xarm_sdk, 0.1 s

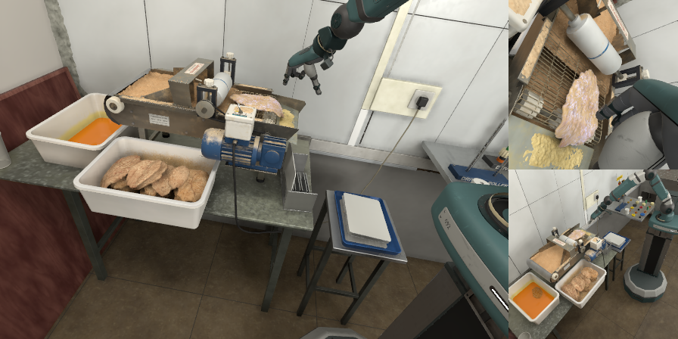R 341 -543 1172, -25 -28 -93, 83 -56 -5, 69, tips 15 -11 123, 15 104 124, 6 44 74. Base. Camera 517 288 1465, -7 -80 -60, -99 -1 12
arm.set_servo_cartesian([340.8, -542.6, 1171.9, -176.7, 21.7, 57.1])
arm.set_gripper_position(614)
arm.move_thumb(14.6, -10.6, 123.5)
arm.move_index(14.9, 103.8, 124.3)
arm.move_middle(6.4, 43.7, 74.2)
base.move(0.0, 0.0, 0.0)

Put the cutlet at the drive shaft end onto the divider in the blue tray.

arm.set_servo_cartesian([349.6, -545.7, 1173.8, -177.7, 21.7, 56.9])
arm.set_gripper_position(611)
arm.move_thumb(14.8, -9.9, 124.1)
arm.move_index(15.0, 103.8, 124.5)
arm.move_middle(6.4, 43.7, 74.3)
base.move(0.2, 0.0, 0.0)
